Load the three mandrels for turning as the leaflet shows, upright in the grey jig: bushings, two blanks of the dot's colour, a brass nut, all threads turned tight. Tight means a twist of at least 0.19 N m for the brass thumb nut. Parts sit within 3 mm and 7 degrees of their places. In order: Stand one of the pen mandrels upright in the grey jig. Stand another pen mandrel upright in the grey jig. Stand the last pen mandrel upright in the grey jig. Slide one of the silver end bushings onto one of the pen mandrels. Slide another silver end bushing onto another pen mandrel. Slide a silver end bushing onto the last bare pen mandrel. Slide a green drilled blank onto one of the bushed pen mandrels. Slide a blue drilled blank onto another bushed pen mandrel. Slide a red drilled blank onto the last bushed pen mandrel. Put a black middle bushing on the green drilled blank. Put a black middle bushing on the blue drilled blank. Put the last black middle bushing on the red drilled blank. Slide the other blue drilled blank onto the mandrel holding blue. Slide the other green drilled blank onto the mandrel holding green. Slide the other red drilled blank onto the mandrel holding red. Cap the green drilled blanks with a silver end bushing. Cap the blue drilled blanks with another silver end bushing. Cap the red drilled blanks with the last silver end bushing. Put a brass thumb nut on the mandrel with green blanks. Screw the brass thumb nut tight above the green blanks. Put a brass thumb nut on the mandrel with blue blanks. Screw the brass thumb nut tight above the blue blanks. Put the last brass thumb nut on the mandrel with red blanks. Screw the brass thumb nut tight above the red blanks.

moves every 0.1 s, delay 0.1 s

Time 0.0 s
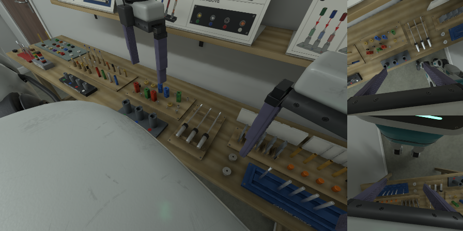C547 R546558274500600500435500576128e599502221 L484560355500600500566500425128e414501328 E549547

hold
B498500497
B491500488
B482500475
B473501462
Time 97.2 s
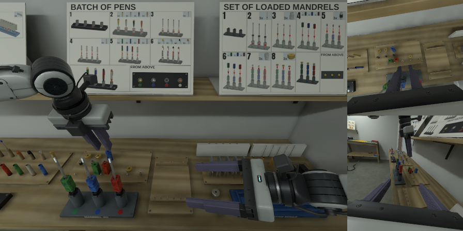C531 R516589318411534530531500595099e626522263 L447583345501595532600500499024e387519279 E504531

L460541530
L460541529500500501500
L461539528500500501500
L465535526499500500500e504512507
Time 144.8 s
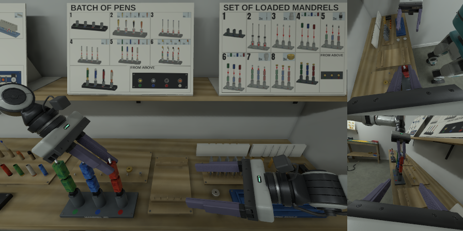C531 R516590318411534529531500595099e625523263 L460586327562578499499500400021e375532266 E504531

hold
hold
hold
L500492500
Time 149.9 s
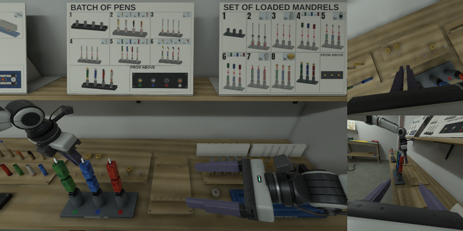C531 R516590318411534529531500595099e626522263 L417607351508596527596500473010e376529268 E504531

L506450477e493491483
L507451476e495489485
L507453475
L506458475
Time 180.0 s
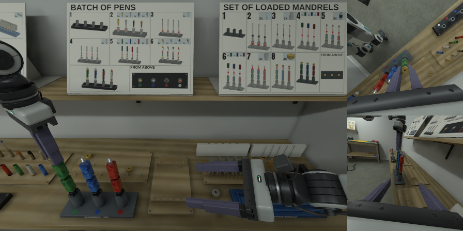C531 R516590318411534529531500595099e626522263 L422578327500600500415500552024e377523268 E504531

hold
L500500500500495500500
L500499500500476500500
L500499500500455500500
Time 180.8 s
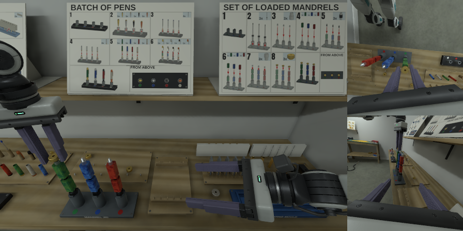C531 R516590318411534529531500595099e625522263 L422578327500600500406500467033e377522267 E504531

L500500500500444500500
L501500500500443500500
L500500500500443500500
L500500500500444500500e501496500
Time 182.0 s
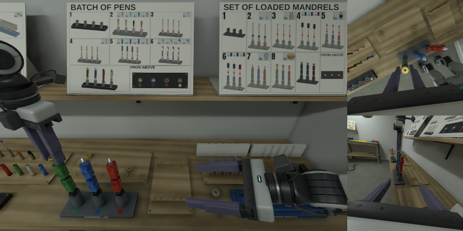C531 R516590318411534529531500595099e626522263 L422578327500600500597500476033e378519267 E504531

L500500500500444499500
L500500500500444499500
L500500500500443500500e501496499
L500500500500443500500
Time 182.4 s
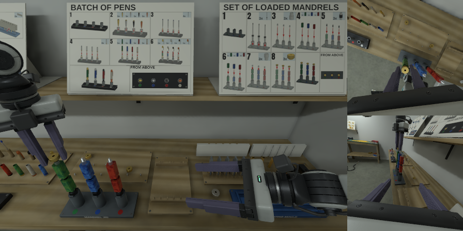C531 R516590318411534529531500595099e626522263 L422578327500600500582500558033e378518266 E504531

L500499500500444500500
L500500500500444500500e501495499
L500500500500443500500
L500500500500443500500
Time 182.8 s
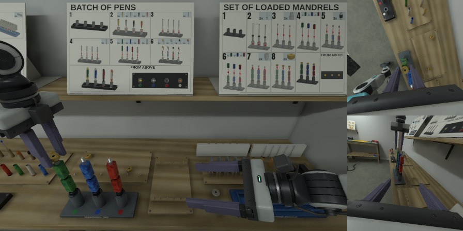C531 R516590318411534529531500595099e626522263 L422578327500600500510500599033e379516266 E504531

L500500500500444500500e501495498
L500500500500448500479
L500500500500467500500
L500500500
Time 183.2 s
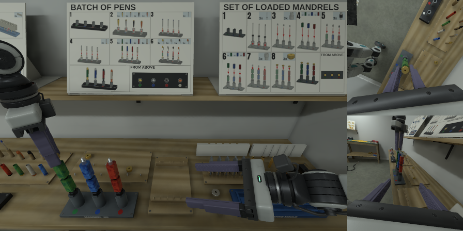C531 R516590318411534529531500595099e625522263 L422578327500600500437500577033e379514265 E504531

hold
L500500500500500500500
hold
L500500500500504500500
L500500500500524500500
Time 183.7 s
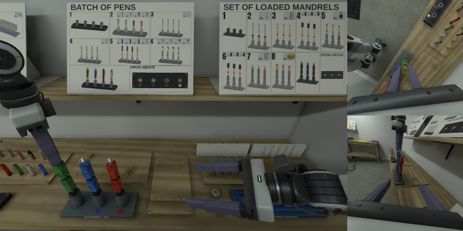C531 R516590318411534529531500595099e626522263 L422578327500600500434500575023e379513265 E504531

L500500500500545500500e499502500
L500500500500555500500
L500500500500556500500
L500500500500556500500e499503500
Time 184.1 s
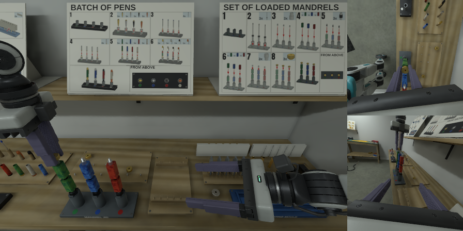C531 R516590318411534529531500595099e626522263 L422578327500600500494500600023e379515266 E504531

L500500500500557500500
L500500500500557500500
L500500500500556500500e499503500
L500500500500556500500
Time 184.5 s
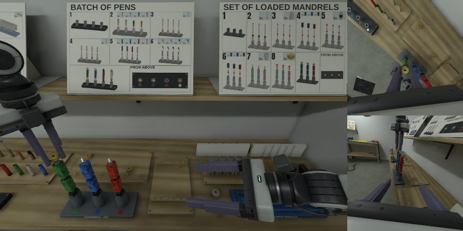C531 R516590318411534529531500595099e626522263 L422578327500600500564500577023e378517266 E504531

L500500500500557500500
L500500500500557500500e500502501
L500500500500557500500
L500500500500557500500
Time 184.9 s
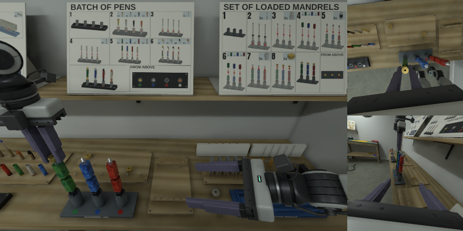C531 R516590318411534529531500595099e626522263 L422578327500600500600500492023e378518266 E504531

L500500500500556500500e500502501
L500500500500556500500
L500500500500557500500
L500500500500557500500e500501501
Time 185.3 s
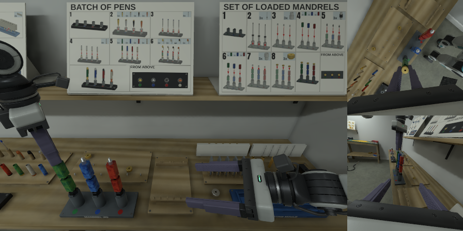C531 R516589318411534529531500595099e626522263 L422578327500600500559500420023e378519267 E504531

L500500500500556500500
L500500500500556500500
L500500500500557500500
L500500500500557500500e500501500
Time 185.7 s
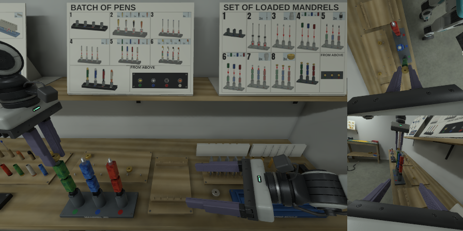C531 R516590318411534529531500595099e626522263 L422578327500600500489500401023e378521267 E504531

L500500500500557500500
L500500500500556500500
L500500500500556500500e500501501
L500500500500557500500
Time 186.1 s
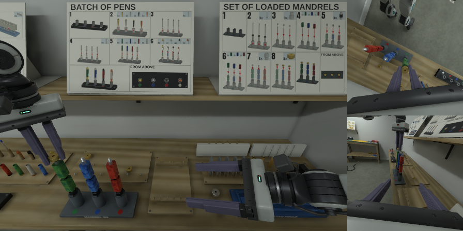C531 R516589318411534529531500595099e626522263 L422578327500600500412500452023e378522267 E504531

L500500500501557500500
L500500500501556500500e500501500
L500500500500553500500
L500500500500533500500
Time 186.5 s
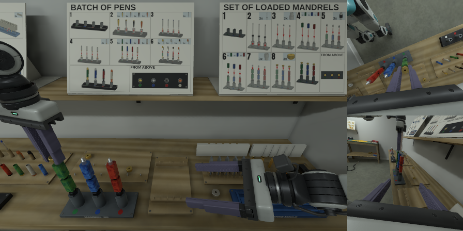C531 R516590318411534529531500595099e626522263 L422578327500600500406500534023e377523268 E504531

L500500500500512500500
hold
hold
L500500500500499500510
hold
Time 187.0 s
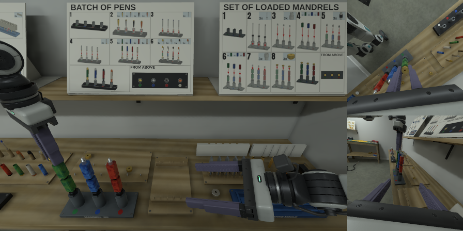C531 R516590318411534529531500595099e626522263 L422578327500600500415500552023e377523268 E504531

hold
hold
hold
hold
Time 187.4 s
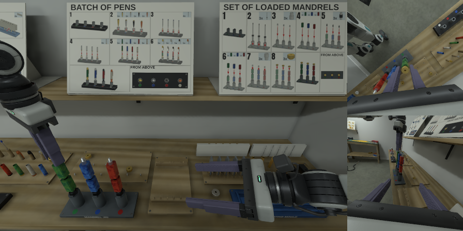C531 R516590318411534529531500595099e626522263 L422578327500600500414500552033e377523268 E504531

L500500500500497500500
L500500500500477500500
L500500500500455500500
L500500500500445500500e500495498
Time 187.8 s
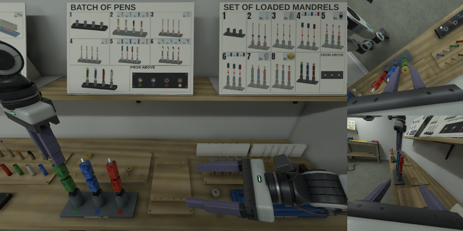C531 R516590318411534529531500595099e626522263 L422578327500600500408500539033e377523268 E504531

L500500500500443500500
L500500500500443500500
L500500500500444500500
L500500500500444500500e501495499
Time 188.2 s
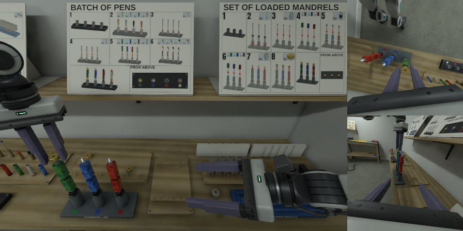C531 R516590318411534529531500595099e626522263 L422578327500600500406500467033e377522267 E504531

L500500500500443500500
L501499500500443500500
L500500500500444500500
L500500500500444500500e501496500
